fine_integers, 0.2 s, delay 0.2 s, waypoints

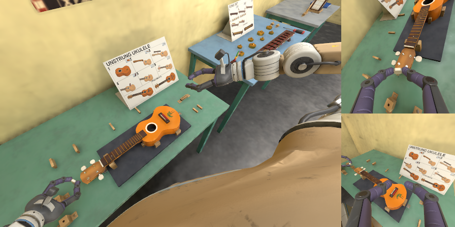R 400 -293 329, 63 62 -47, 70 -71 0, 27, tips 0 -22 146, 0 21 146. L 330 237 121, 63 -34 -69, -71 -61 -35, 14, tips 0 15 146, 0 -16 146. Base. Head -28 54. Camera 77 -35 685, 52 -28 -81, -47 -88 0
39961,-29349,32947,-22212,-9118,-13322,2683,0,-2199,14577,0,2144,14618,32971,23737,12055,-25377,13847,-12275,1435,0,1530,14557,0,-1565,14587,0,0,0,-4909,9453

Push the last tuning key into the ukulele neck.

39999,-29378,32931,-22205,-9119,-13323,2624,0,-2205,14575,0,2059,14572,30902,18947,11619,-20244,20266,-9988,47,0,258,14018,0,315,13806,2,1,2,-4903,9450
